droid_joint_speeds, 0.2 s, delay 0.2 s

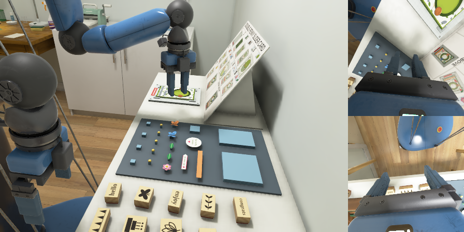R joints 0 -30 130 0 -105 0, 230 -216 869, -8 0 -100, 0 100 0, 94. L joints -5 3 109 0 -111 -58, 446 186 905, 2 0 -100, 89 45 2, 34. Torso joints 741. Base. Camera 461 -508 1226, -3 86 -52, 100 6 4

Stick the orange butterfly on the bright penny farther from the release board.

[0.00, 0.00, 0.00, 0.00, 0.00, 0.00, 0.00, -0.25, 0.01, -0.20, -0.01, 0.16, -0.48, 0.64, 0.000, 0.000, 0.000, 0.00]
